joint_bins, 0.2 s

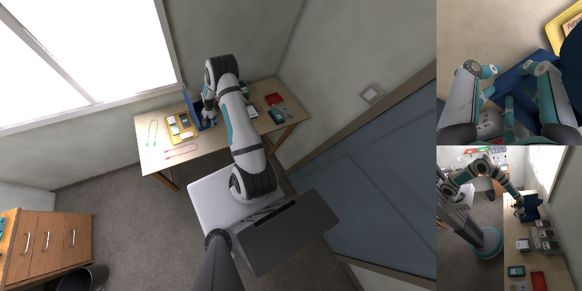R joints 8 60 89 0 32 -6, 628 -82 933, 0 -1 -100, 100 -3 0, 60, tips 0 -38 146, 36 -12 146, 23 31 146, -22 31 146, -36 -11 147. Torso joints 897. Base. Camera 2 158 1824, 41 -21 -89, -44 -90 0

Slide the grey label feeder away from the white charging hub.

129 117 134 128 133 127 97 128 128 128 128 128 128 128 128 128 128 128 128 128 128 128 128 128 128 128
